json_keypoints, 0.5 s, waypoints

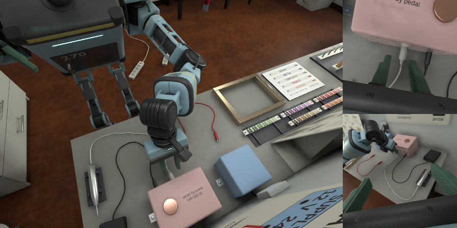R 433 -145 313, 67 58 -46, 64 -77 -3, 110. L 687 138 73, 39 -1 -92, 0 -100 0, 33. Base. Camera 808 72 595, -48 24 -84, 41 91 2
{"right": {"points": [352.0, -214.7, 368.0, 390.8, -95.1, 314.9, 474.4, -194.5, 311.1]}, "left": {"points": [639.2, 139.1, 183.5, 686.5, 112.0, 73.4, 686.6, 165.0, 73.1]}, "base": [0.0, 0.0, 0.000]}

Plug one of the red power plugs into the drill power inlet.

{"right": {"points": [351.9, -214.2, 368.1, 390.8, -94.7, 314.9, 474.3, -194.2, 311.2]}, "left": {"points": [525.9, 260.3, 183.6, 564.7, 222.2, 73.7, 578.6, 270.3, 73.3]}}
